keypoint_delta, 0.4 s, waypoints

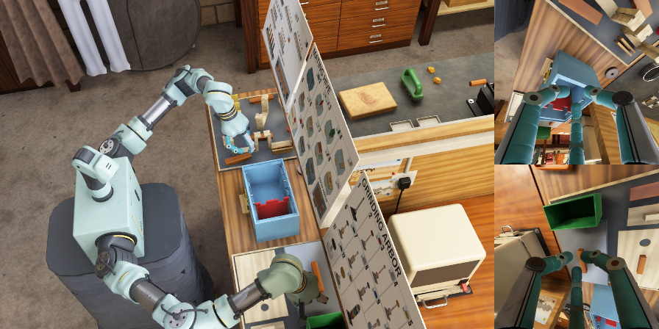R 99 1348 537, 34 93 12, -81 23 54, 18, tips 0 -15 147, 14 8 147, -17 10 147. L -89 1324 1065, 30 94 -15, 30 6 95, 25, tips 0 21 147, 18 -11 146, -18 -11 146. Base. Camera 1527, -5 80 60, 100 7 0

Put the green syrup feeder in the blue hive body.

R547544481530483494520498486t500500500i500500500m500500500 L477481624490500457468497478t500500500i500500500m500500500 B500500500
